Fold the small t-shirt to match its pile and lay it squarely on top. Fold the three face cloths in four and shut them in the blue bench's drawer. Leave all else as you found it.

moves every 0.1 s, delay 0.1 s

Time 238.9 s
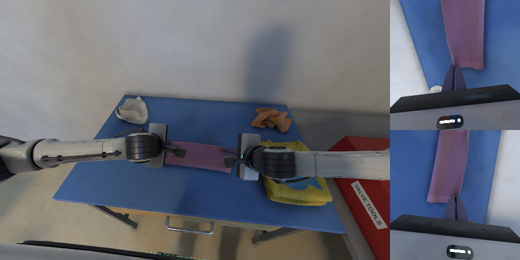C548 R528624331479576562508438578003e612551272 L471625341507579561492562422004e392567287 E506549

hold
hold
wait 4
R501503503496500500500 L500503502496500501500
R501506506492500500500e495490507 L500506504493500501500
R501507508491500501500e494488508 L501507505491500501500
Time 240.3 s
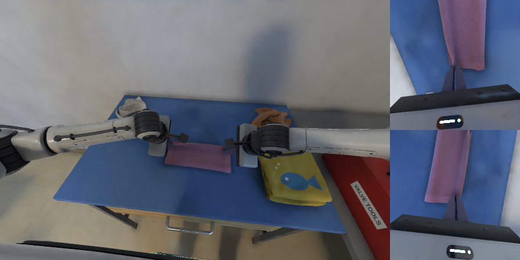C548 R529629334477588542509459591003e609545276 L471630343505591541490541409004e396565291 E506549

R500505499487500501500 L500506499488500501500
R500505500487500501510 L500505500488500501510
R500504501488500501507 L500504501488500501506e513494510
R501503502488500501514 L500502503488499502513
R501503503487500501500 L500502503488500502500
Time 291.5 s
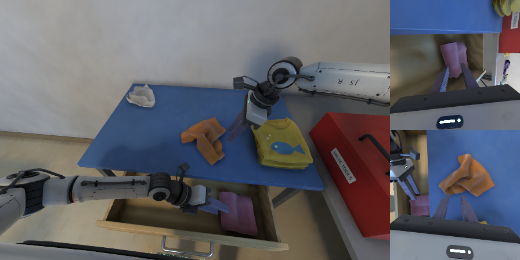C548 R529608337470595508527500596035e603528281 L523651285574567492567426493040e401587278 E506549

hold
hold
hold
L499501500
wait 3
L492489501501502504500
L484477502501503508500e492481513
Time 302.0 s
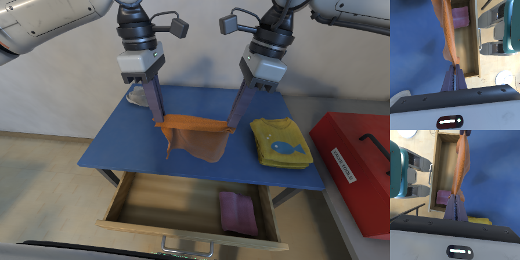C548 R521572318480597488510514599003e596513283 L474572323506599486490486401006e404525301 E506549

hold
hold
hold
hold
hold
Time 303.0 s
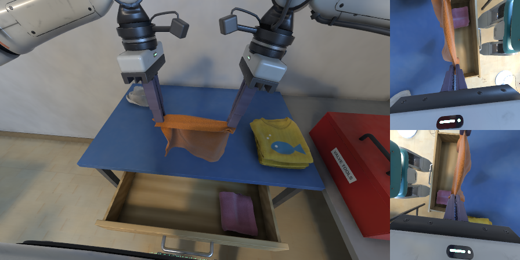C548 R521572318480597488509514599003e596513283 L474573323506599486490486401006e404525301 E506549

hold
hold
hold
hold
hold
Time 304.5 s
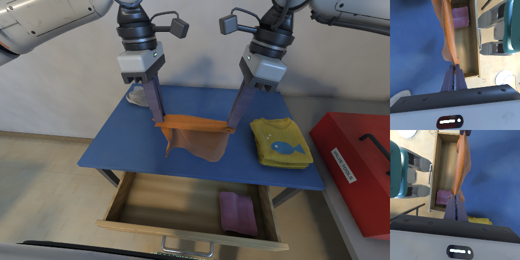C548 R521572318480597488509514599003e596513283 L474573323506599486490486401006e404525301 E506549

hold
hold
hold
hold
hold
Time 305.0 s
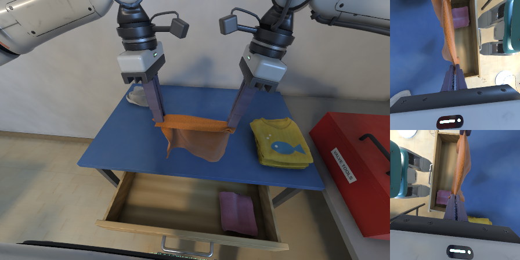C548 R521572318480597488509514599003e596513283 L474573323506599486490486401006e404525301 E506549

hold
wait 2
R500506489e503496497 L498505489
R498511477 L498510477
R497513473 L498513472
R498515475 L498515475
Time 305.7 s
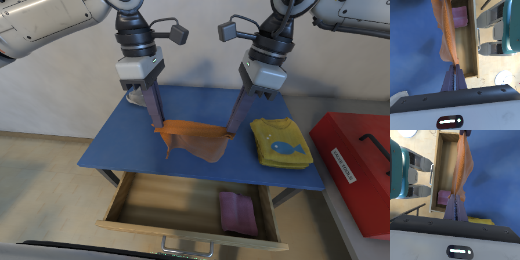C548 R521575313481597488510514599003e597512281 L474575318506599486490486401006e402526300 E506549

R498518479498500499500 L498518479
R498521483 L499520483498500501500
R498523486498501500500 L499522486
R499524488 L499524488498500500500
R499523492498500500500 L499523492498500500500
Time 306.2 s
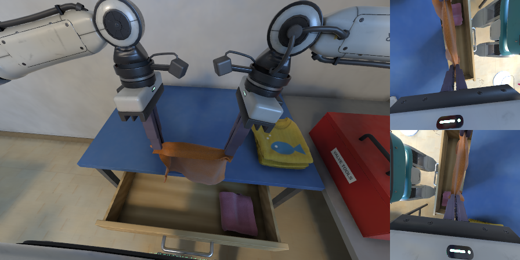C548 R519584303481597486510516598003e600516280 L473584307505599485490485402006e398531299 E506549

R499521497498500500500 L500521497497500500500
R501520505497500500500 L500519504496500500500
R502517512495500501500 L501517511495500501500
R502515517494500501500 L502515518494500501500e510504506
R503514521494500500500 L502514522494500501500
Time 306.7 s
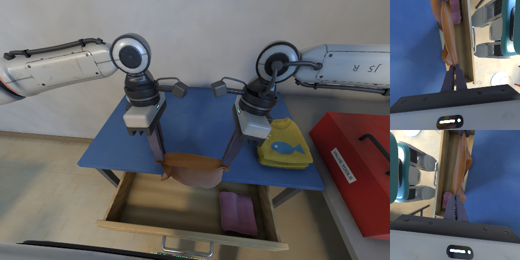C548 R519595303480596481510521597003e600522283 L473595308505598478490479403006e399537299 E506549

R502513522494500500500e486508510 L502512522494500501500
R502512523495500501500 L502512522495500500500
R503512523 L502512523
R503511523 L502511523
R503510523 L502510523
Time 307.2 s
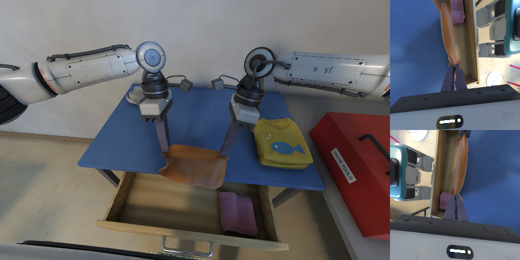C548 R520602315479593471509531595003e593528288 L474602319504595469490469405006e406540303 E506549

R502510523502501501500 L502510523502500500500
R503510523 L502510523502500499500
R503510523502500501500 L502510523502499499500
R502510523502500501500 L502510524
R502509523 L502510523502500500500
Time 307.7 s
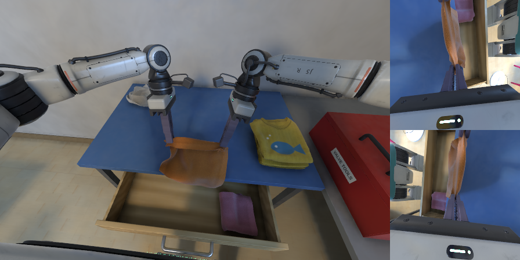C548 R522608327477594473510529595003e587533291 L476608332505595470490471405006e413542305 E506549

R503508524504501500500 L503509524504500499500
R503509525506501500500 L502508525506500499500
R503509526507500501500 L502507526507500499500
R503508526507500501500 L503508526507500499500e509499502
R503508526507500500500 L503508526507500499500e509498502
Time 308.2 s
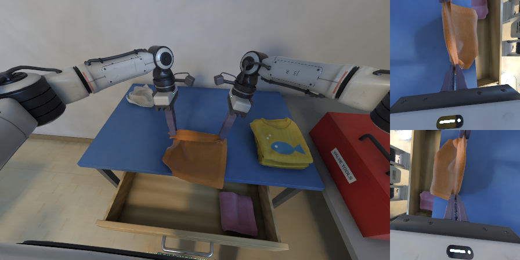C548 R523613341476595481510522597003e582537293 L477613345507597477490478403006e420544307 E506549

R503508525507500500500 L502508526507500499500
R503508526507500500500 L502508526507500499500
R503507526507501500500 L503507526507500498500
R503507526509501500500 L502507526508500498500
R503507527510500500500 L502507526510500499500
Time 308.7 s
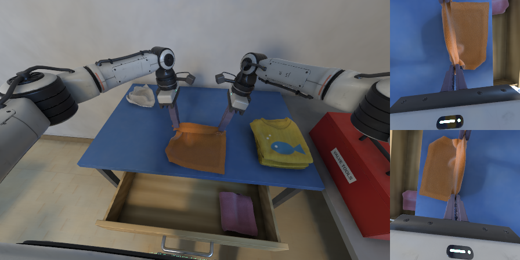C548 R525617354475597492510511599003e576539294 L478617359509599489489490401006e425545308 E506549

R503506527511500501500 L502507527511499499500
R503506527511500501500 L502507527511499498500
R504506527511500500500 L503506527510500498500
R503506525510500500500 L503505525509500498500
R502504516 L501503516506500499500
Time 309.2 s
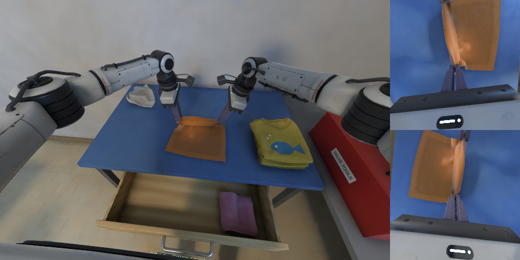C548 R526620369474596511510492599003e575542295 L480621374513599507490508401006e428547308 E506549

L500501506503500500500
R500499500501500500500
hold
hold
R500496494498500500500 L499497496498498503500
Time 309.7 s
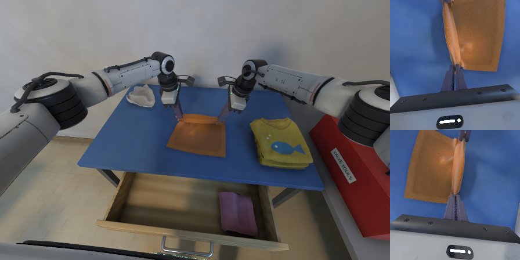C548 R526621373474595516510486599003e574543295 L480621378513598513490514402006e429547308 E506549

R499491487495500500500 L499495492496497505500
R499490484494500500500 L499494490495496506500
R499492483494500501500 L499495488494496506500
R499495481492501501500 L498496487493495507500
R499496479490502501500 L498498485492494507500e517492500
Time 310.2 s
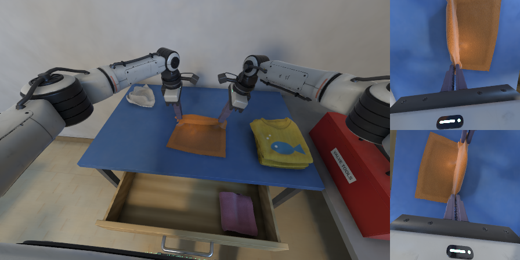C548 R526618367473596509510494599003e577541294 L480619374505600506494506400006e433545309 E506549

R498499478489502501500 L497500484492494506500e516495501
R499502477489502501500 L497502483492495506500
R499506478490502501500 L497505483492495505500
R499508479490503501500 L497506484493494504500
R499511479490503501500 L496508484493494503500
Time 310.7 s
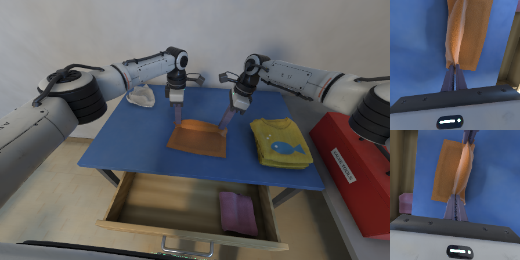C548 R525618355471595492514512598003e578541294 L479620365495599491505492400006e441544309 E506549

R499513479490502501500 L496510484492495503500
R499515480491502501500 L497512485492494502500
R500515482491502501500 L497512486494494500500
R501510489494501501500 L498508491497496500500
hold
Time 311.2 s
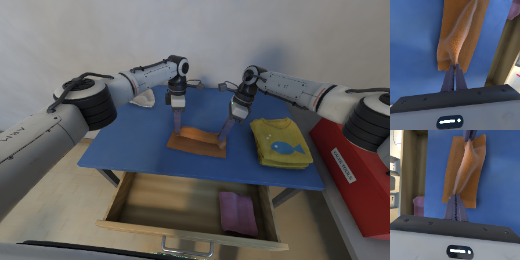C548 R524625345468592478518529594003e577546294 L478625357493597478516479404006e444548308 E506549

hold
L498500501500500500500
hold
hold
hold
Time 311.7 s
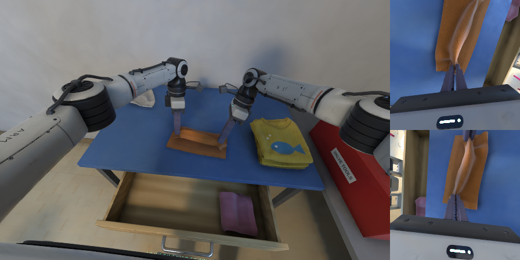C548 R524625344467591476518531593003e577547293 L478626356494597476517477404006e444549308 E506549

R500501495496500499500 L498502497499500497500
R499502491492499499500 L497503494497501494500
R499503489490499499500 L495503493496501493500
R499503490491499499500 L496503493497500494500
R500505494494499499500 L498504496499500495500
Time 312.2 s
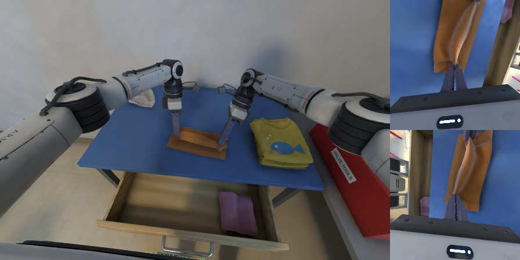C548 R523626340467589467517540590003e572549294 L477626353501596472514473405006e439550308 E506549

R501507498498499498500 L498506500500501497500
R502509500 L498507502500501498500
R502509500501499498500 L498507502501500498500
R503508502505499497500 L498507502504500499500
R503507503510499496500e527489497 L498507503507501500500
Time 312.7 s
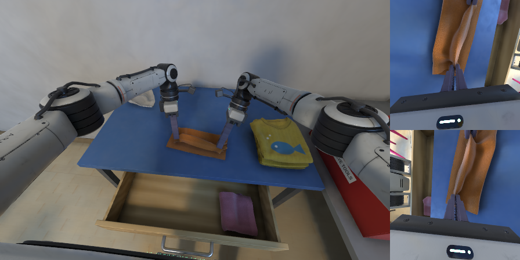C548 R522630339470588464517543589003e568551295 L477630352507596472512471405006e433553307 E506549

R503507503513500496500 L498506503509501500500
R502506502513500496500 L498505503508501500500
R502504501508500497500 L498504502505500500500
hold
L498502502501500500500
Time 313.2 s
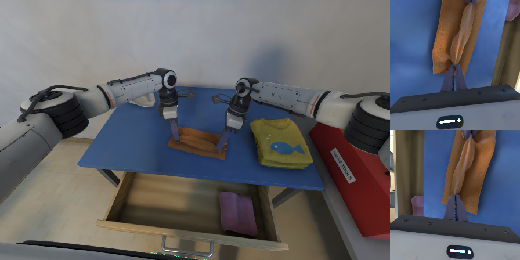C548 R522632340475595480518525595003e579547293 L477632353507598482511482402006e426553307 E506549

hold
R502502500501499499510 L497501501501501500504
R502503499504499498506 L497502500503502501500
R502503498507500498510 L497502500505502501509e488496499
R503503497508500498500 L496502499506503501500
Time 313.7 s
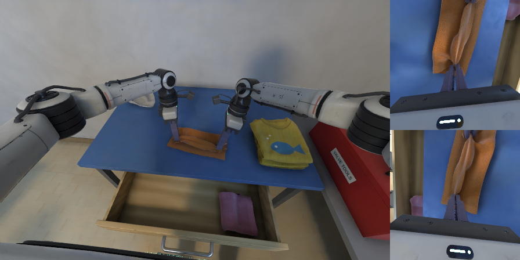C548 R522632340475595482518523596005e580546293 L477632353507599484509484402009e425553306 E506549

R502502497508500498505 L496501498506504501505
R501502497508500498500 L496502497506503501500
R501502496508500498511 L496502498506503500504
R501503496507500498500 L496502498506503500500
R501503496507500499505 L496502497505504500505
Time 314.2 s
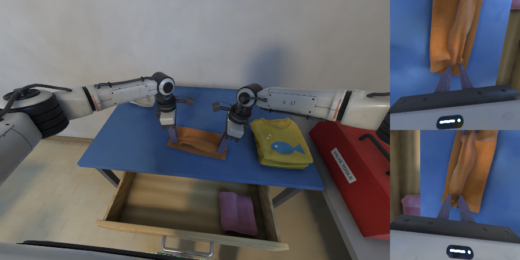C548 R523632338479598497519507598023e588542290 L475632352505600496504495400024e417551305 E506549

R501503496505500499500 L496502497503504500500
R501503496503500500505 L495502498502503500505
R501502496 L495502497501503500500
R501502497501500499504 L495501497500503500504
R501502496500500499500 L495501498500503501500
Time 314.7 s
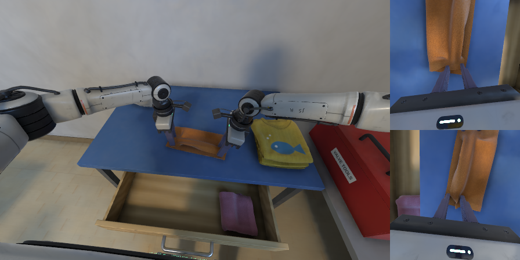C548 R524632337479598505519499598033e592540289 L473633350506600502497502400034e411551303 E506549

R501502496 L495501498500503501500
hold
hold
hold
R500495502498495500497 L500501500
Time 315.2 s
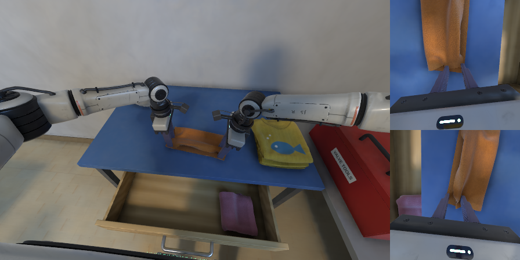C548 R524633335480598506519498598037e593539288 L471633350505600502493502400038e410551303 E506549

R499489504495490500490
R497486506493488500488
R495487507492487499481
R495491506491486498500
R495495505491485498478
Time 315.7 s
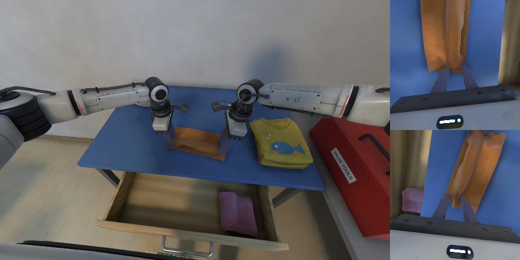C548 R523627338480598494502507600037e587540291 L471633350505600502494502400038e410551303 E506549

R496500504492486498500
R497505503494488497500
R498510501497490497500
R499512500499493498500
R500511500501496499500
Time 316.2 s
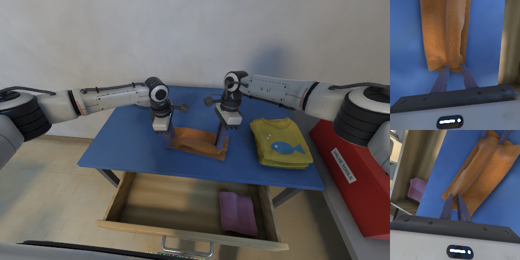C548 R521628339488597477479521596015e571544295 L471633350505600502494502400038e410551303 E506549

R500509500502498500508
R501506499504499501500
R502503497506500502513
R503502497507500502500
R503502496506499501506e519490495
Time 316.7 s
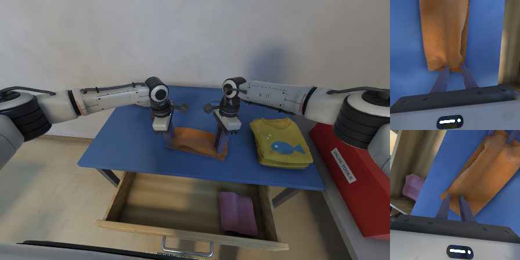C548 R521632338488598481475515596027e574545295 L471633350505600502494502400038e410551303 E506549

R503502496506499501500e518492495
R502502496506499502505e517494495
R503503496506499502500e516497495
R503503496505499502506
R503503495503500501500
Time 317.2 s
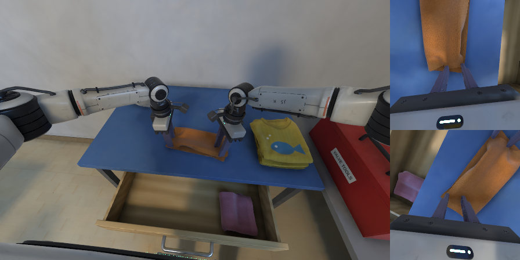C548 R522633337486599494473502596038e584541292 L471633350505600502494502400038e410551303 E506549

R503503495502500500500
hold
hold
hold
R501492499498499499503 L497490502499499500497
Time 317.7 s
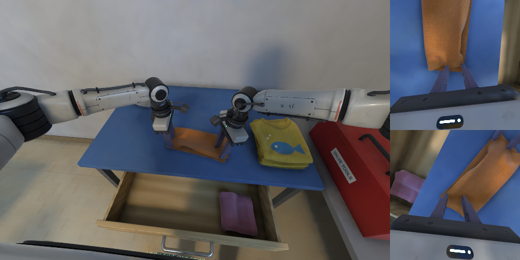C548 R523633335484599498473498596043e587540291 L471633350505600502494502400038e410551303 E506549

R500482500497497499504 L495480505498498500500
R497480503499495499500 L493478509499493497500
R495484503500492499505 L492482512501488495500
R494489503501491498500 L489486516501485494500
R494492503501491498500 L487488518501485494500
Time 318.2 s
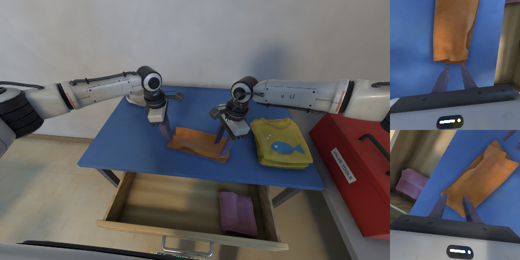C548 R522626336486599495465500594048e585537292 L468625353509600502504501400035e407548302 E506549

R495494504501492498500 L486489519501486494500
R494494504501492498504 L486490519502486494503e490496496
R494493504501491499500 L486490519502485494500e490495496
R494493503500491499500 L485489519502485495500
R495495503500491498500 L486490519501485494500
